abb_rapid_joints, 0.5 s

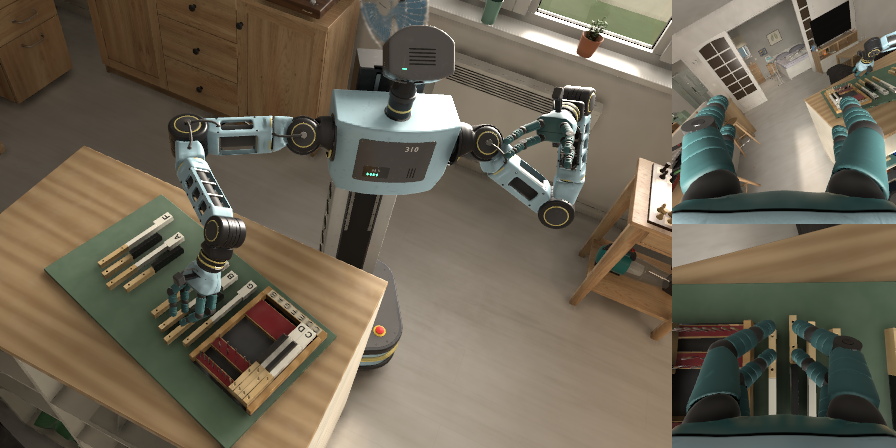R joints 44 91 -44 115 -123 78 -18, 477 -499 98, 41 -40 -82, -70 -72 0, 16, tips 19 -16 131, 19 16 131, -19 16 131, -19 -17 131. L joints 43 49 50 140 -69 97 -92, 278 257 440, 74 -67 -8, -63 -65 -42, 112, tips 19 66 131, 19 -66 131, -19 -66 131, -19 66 131. Torso joints 657. Base. Camera 1108 -341 1184, -63 14 -76, 8 99 12
T_ROB_R: MoveAbsJ [44.1,90.7,-43.8,115.0,-122.9,78.0,-17.6], vmax, fine, tool0;
T_ROB_R: g_MoveTo 16.3;
T_ROB_R: Set_thumb [18.9,-16.3,130.9];
T_ROB_R: Set_index [18.6,16.2,130.7];
T_ROB_R: Set_middle [-18.6,16.2,130.9];
T_ROB_R: Set_ring [-18.6,-16.6,131.0];
T_ROB_L: MoveAbsJ [43.2,48.8,50.3,140.2,-69.1,97.3,-91.9], vmax, fine, tool0;
T_ROB_L: g_MoveTo 111.7;
T_ROB_L: Set_thumb [18.6,66.1,131.0];
T_ROB_L: Set_index [18.6,-66.2,131.0];
T_ROB_L: Set_middle [-18.6,-66.2,131.0];
T_ROB_L: Set_ring [-18.6,66.2,131.0];
Set_torso [656.8];
Set_base [0.0,0.0,0.0];

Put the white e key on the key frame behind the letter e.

T_ROB_R: MoveAbsJ [42.2,103.7,-49.4,106.9,-100.3,68.1,-34.0], vmax, fine, tool0;
T_ROB_R: Set_thumb [19.0,-15.5,130.5];
T_ROB_R: Set_index [18.6,15.6,130.6];
T_ROB_R: Set_middle [-18.6,16.5,130.9];
T_ROB_R: Set_ring [-18.6,-16.5,130.5];
T_ROB_L: MoveAbsJ [43.2,48.8,50.3,140.2,-69.2,97.3,-91.9], vmax, fine, tool0;
